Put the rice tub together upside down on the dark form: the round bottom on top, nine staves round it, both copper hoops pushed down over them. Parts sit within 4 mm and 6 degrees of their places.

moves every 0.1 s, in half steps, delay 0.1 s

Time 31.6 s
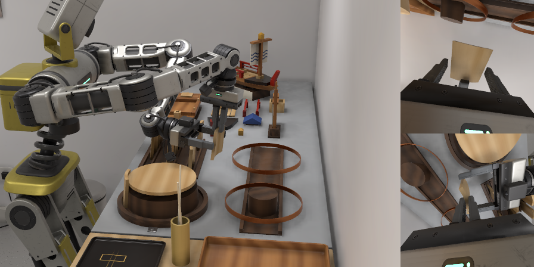C522 R511653647491599504409490539009e461609599 L512660646592507460540499592092e481617725

hold
hold
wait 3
R500498500 L492498503
R500496500 L480496507
R500492500 L474490511
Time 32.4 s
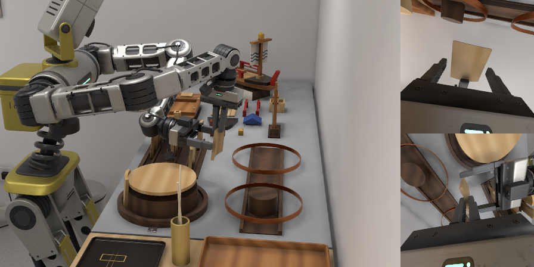C522 R511653647491599504409490539008e461609599 L509660647592508461540499592092e481617725

R499488497500498500500 L473486513497500503500
R494488489500494500500 L476484516487498510500
R489490474500488500500 L481486520475496524500
R479494455500480500500 L483490532462492541500
R469496438500472500500 L481496546451486558500
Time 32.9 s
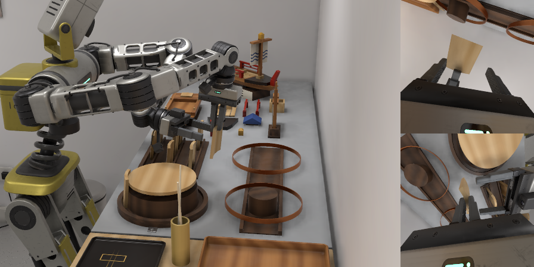C522 R508650641491600504405490531008e459608593 L503656652591517461534523591092e481618734

R461498426500464500500 L476502555444478570500
R454500421499460502500 L472506560442470574500e482526581
R444502424499460502500 L471510562445464573460e478520575
R438500430500460500500 L470512563449456572460
R433498436500460500500e443492432 L470512563454450572460
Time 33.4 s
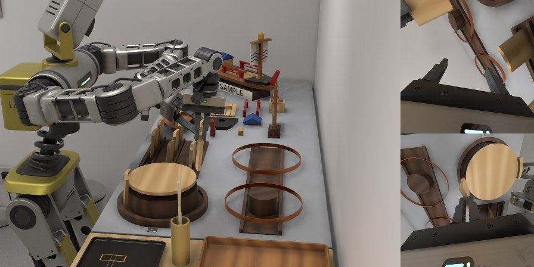C522 R494650620491600500401491494008e447609572 L496658669575557467473572564056e476625756

R426498442499460502500e436482435 L468510563459444570469
R416500451499460502500e434494439 L468510563464438568500
R409500457500460500500e433508443 L468510558469432565500
R405500464500460500500e430510448 L469508555475426563500
R400500470499460502500e430510455 L471506551482422562500
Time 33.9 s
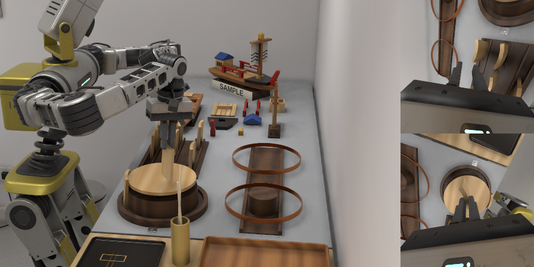C522 R471650607492600496410491456008e428609555 L487660686544587480411546503025e470628767

R402500476499462502500e433512462 L474506548488420558500
R415500481499468502500e439510469 L474504543495418554500
R435508489499476502500 L476504538501416550500e501488496
R461522495500486500500 L479502530505414545500e502472501
R485540500500494500500 L483502526508412538500e503472499
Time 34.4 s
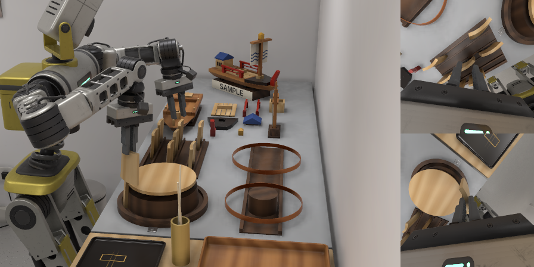C522 R450653602494600494425491434008e414612548 L480661697505600496428501431025e469625769

R499558504 L486500518510412528500e499472502
R504566506 L491500511511412515500e499474504
R507564505500500500500 L494500509510412506500e497480503
R505548504 L498502506508412501500
R503530503 L501504503507412499500
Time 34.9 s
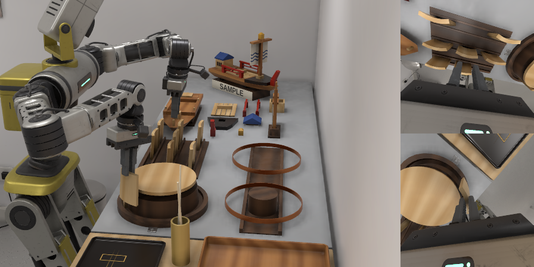C522 R451669604493600493426490433008e415618547 L478661700491600502505502400025e468619769

R501514503 L500512500507412499500
R500506500 L500522500509412499500
L499528502509412499500
L500530500507412499500
L500530500507414499500
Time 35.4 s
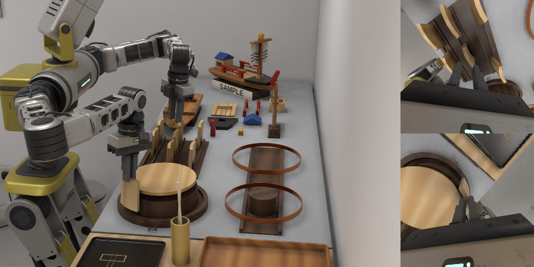C522 R451671604493600493426490433008e415618547 L478667701491600502578508438025e468620770

L500526500507420499500
L500520500505436498500e499500504
L500512500504456500500e499498504
L500506500503476499500e500500500
hold
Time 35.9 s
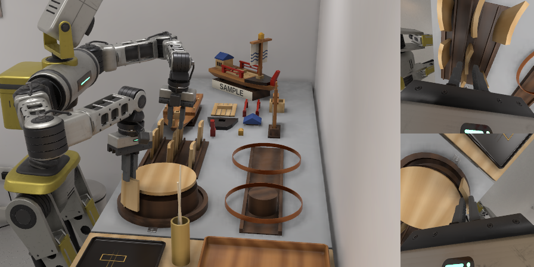C522 R451671604493600493426490433008e415618547 L478672701491600502598509485025e468621770

hold
L500500500
hold
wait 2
R502502501 L500504500
R503504503 L498510499499500502500
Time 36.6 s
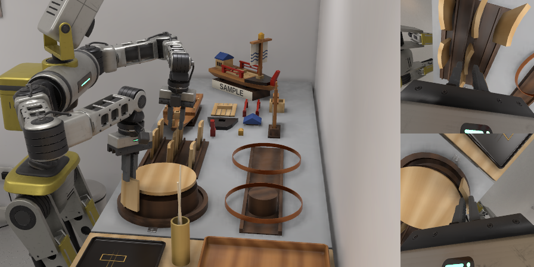C522 R451671604493600493426490433008e415618547 L478672701491600502599509485025e468621770

R506510507502500501500 L497518501
R510514508 L497522501
R509514506 L497522501
R505512504 L499518502
R503514503 L500510500
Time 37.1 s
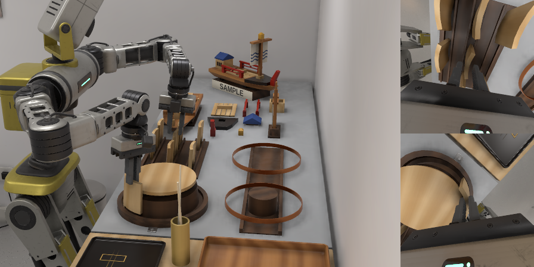C522 R453674605493600494426491433008e417619548 L477678701491600501598510485025e468624771

R501514503
R500512500
R500506500 L500500500
R500502500
L500500500498500499475
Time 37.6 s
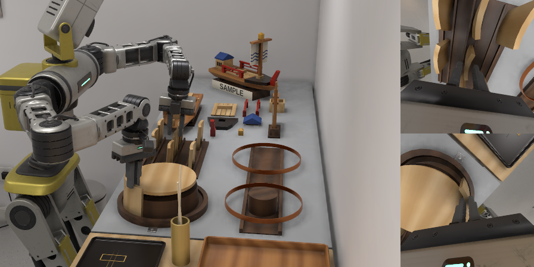C522 R453677606493600494426491433008e418620548 L477678701491600501598510485025e468624771

hold
hold
hold
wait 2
R500500500500500500516 L500486500
L500466500
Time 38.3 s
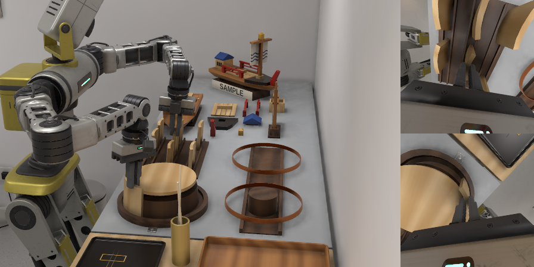C522 R453677606493600494426491433009e418620548 L477678701491600501598509485009e467624771

L501430496502504501500
L505402487502514501500e512454481
L509406467500536500500e523450460
L514426450500558500500e528446440
L522458435500572500500e532458427
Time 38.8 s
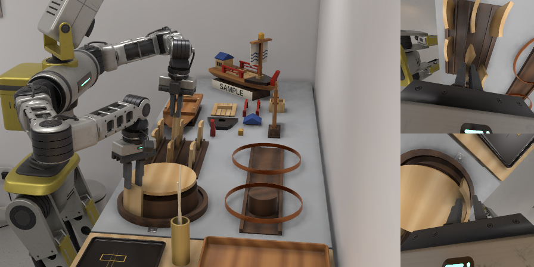C522 R453677606493600494426491433024e418620548 L479657696491600503594509466009e472612762

L525486428500582500500e533482418
R502492501 L525498426500586500500e529492417
R500486500 L526502424500586500500e520480418
R500478500 L524502424498586499500e515482420
R500472500 L524500424498586499500e512494423
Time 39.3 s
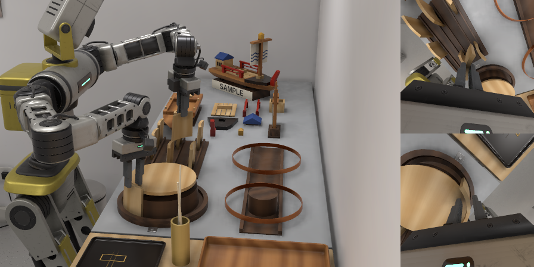C522 R453675606493600494426491433024e418619548 L486653675495599509542510410009e479607739

R500476500 L526500424498586499500
R500484500 L527500422498588499500
R500492500 L525502422499588497500
L525506422499586497500
L522526423500586500500
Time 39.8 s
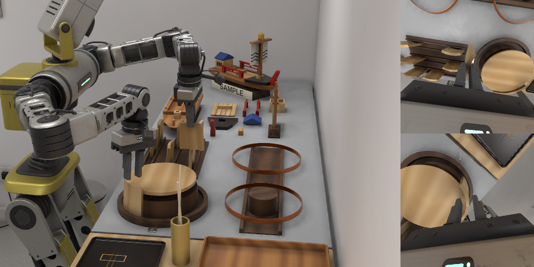C522 R453670606493600494426491433024e418618548 L493654654504600509461510408009e480609718

L519548421500586500500e490522433
L515564426498578499500e490528440
L510568437498564499500
L506554459498544499500
L503532477498526499500
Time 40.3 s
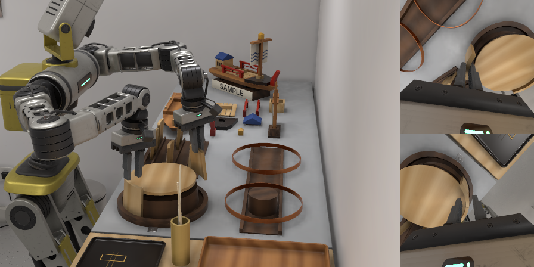C522 R453670606493600494426491433024e418618548 L497668634508600504411509455009e477616702

L502514490498512499500
hold
hold
hold
hold
L498504499502500501500
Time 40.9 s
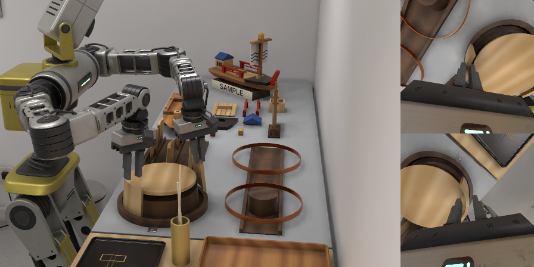C522 R453670606493600494426491433024e418618548 L497671632509600503408509463009e477618701

L496506500
L490512498502498501500
L488516497
L491514496
L494512498
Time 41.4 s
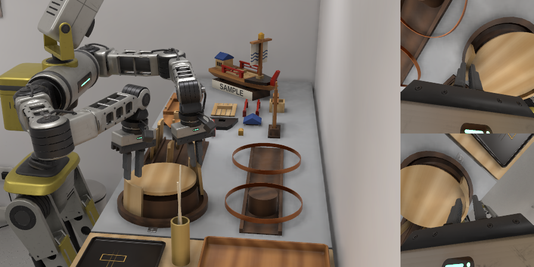C522 R453670606493600494426491433024e418618548 L495674632508600504408509462009e477619700

L496514499
L498514499
L498510499
L498506499
L500504500
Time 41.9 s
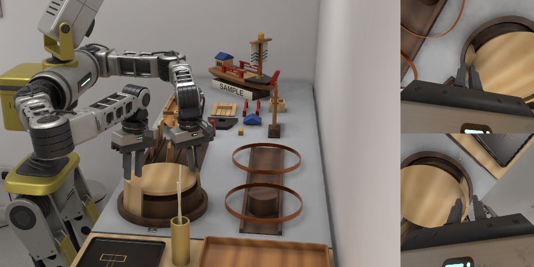C522 R453670606493600494426491433024e418618548 L494677631508600504408509462009e477621700

hold
hold
L500502500500500500516
hold
hold
hold
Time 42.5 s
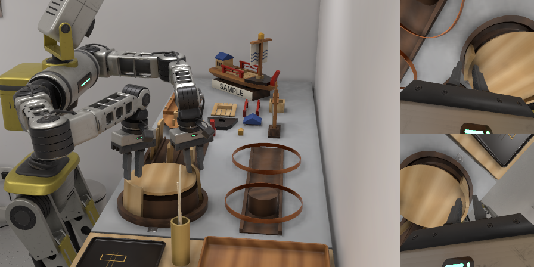C522 R453670606493600494426491433024e418618548 L494677631509600504408509462025e477621700

hold
hold
hold
hold
hold
R500498506500502500500 L500486504500498500500
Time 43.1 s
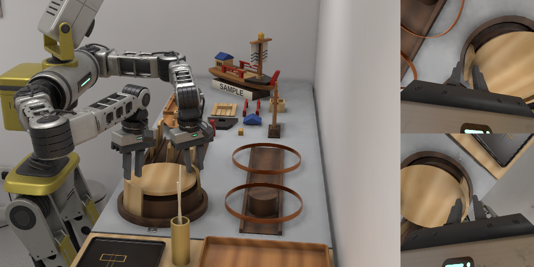C522 R453670606493600494426491433024e418618548 L494677631508600504408509462025e477621700

R502498516500504500500 L501472513500490500500
R504500538500510500500 L502464542500470500500
R505500562500518500500 L505464573500450500500e518476568
R505500584500524500500 L509478601500430500500e520480590
R505500595501528498500 L508494615500418500500e516492606
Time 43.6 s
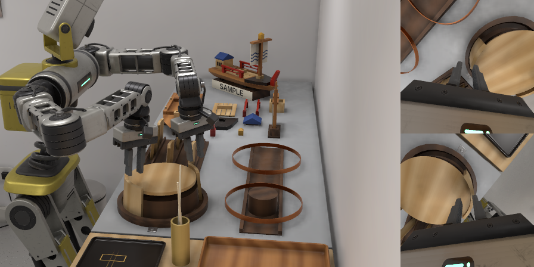C522 R454670616492600495419491442024e430616555 L495669643507600506423510437025e480616714

R505500599500530500500e583482568 L506500619500414500500e509498607
R508500603500530500500 L504500618501412503500e500502608
R509500607500530500500 L505500616501412503500e492500600
R506500608502530501500 L505500610500412500500
R507500611503530499500 L505498605501412498500
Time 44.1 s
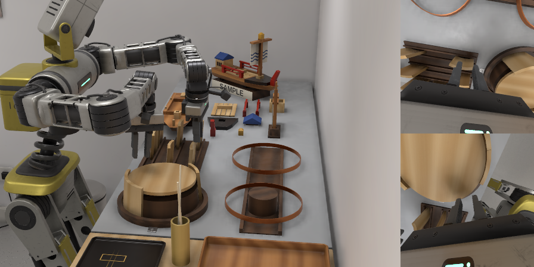C522 R456670645491600497406490467024e452613578 L497669676500600509494509401025e479616744

R509500616501528498500 L504498603502412501500
R510500620500528500500 L503500598502412501500
R511500623500530500500 L503502594502412501500
R510500625500530500500 L503500590500412500500e457498575
R511500623503528499500e510492614 L503500588500414500500
